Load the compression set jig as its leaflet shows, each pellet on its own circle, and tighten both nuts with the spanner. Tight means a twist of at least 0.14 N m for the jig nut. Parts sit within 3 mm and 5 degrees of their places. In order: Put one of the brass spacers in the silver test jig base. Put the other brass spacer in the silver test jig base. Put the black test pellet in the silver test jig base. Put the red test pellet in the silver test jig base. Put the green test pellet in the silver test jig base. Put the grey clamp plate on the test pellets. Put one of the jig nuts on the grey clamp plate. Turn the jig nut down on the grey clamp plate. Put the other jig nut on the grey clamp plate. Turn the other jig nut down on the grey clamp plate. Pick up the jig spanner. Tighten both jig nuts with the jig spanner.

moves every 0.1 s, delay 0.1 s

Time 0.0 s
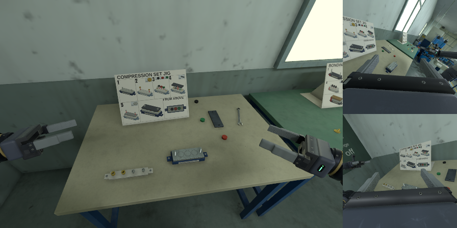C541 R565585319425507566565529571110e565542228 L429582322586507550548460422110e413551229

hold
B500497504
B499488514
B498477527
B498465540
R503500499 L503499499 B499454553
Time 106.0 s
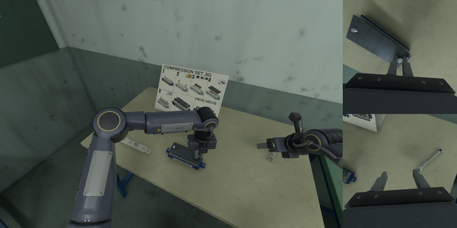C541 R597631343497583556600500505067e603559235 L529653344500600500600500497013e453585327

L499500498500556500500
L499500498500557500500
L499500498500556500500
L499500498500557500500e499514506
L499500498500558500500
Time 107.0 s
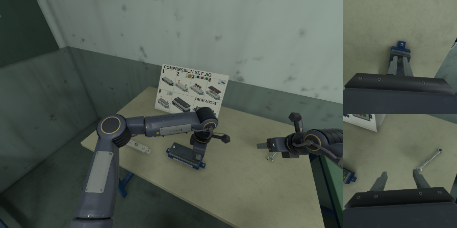C541 R597631343497583556600500505067e604559235 L529653344500600501462501408013e451596331

hold
L500499499
hold
L499499499500488500500e501501500
L499499499500466500500
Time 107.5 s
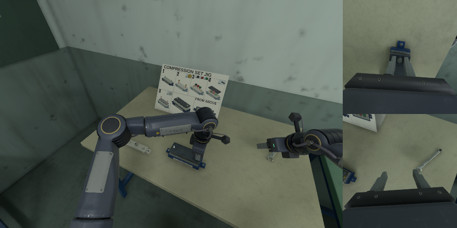C541 R597631343497583556600500505067e604559235 L529653344500600500462501408020e451597331

L499499499500450500500
L499499499500444500500
L499499499500444500500e501492497
L499499500500443500500
L499499499500443499500
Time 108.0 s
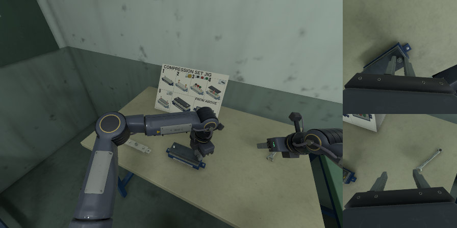C541 R597630343497583556600500505067e604559235 L529653344500600500540500408020e452593330

L499499499500444499500
L499499499500444500500e502491496
L500499499500444500500
L499499499500457500500
L499499499500479500500
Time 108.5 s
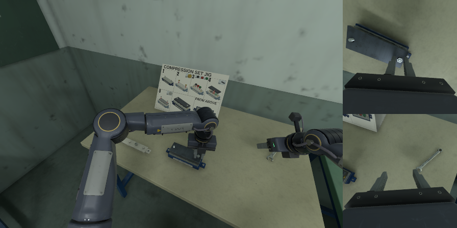C541 R597631343497583556600500505067e604559235 L529653344500600500600500496020e452587327

hold
hold
L499499500500500500500
hold
hold
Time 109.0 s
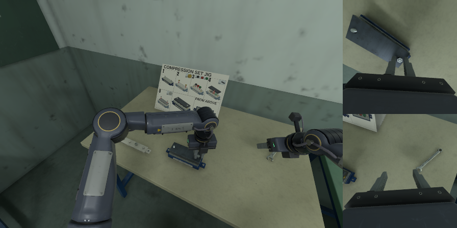C541 R597631343497583556600500505067e604559235 L529653344500600500600500507020e453586327

L499500499500500500490
hold
hold
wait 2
L499499499
L499499499500513500500
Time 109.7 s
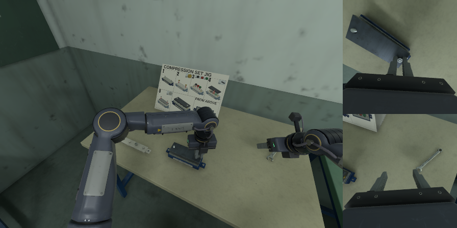C541 R597631343497583556600500505067e604559235 L529653344500600500600500507013e453586327

L499499499500536500500
L499499499500554499500
L499499499500559499500e497514506
L499499499500559500500
L499499499500560500500
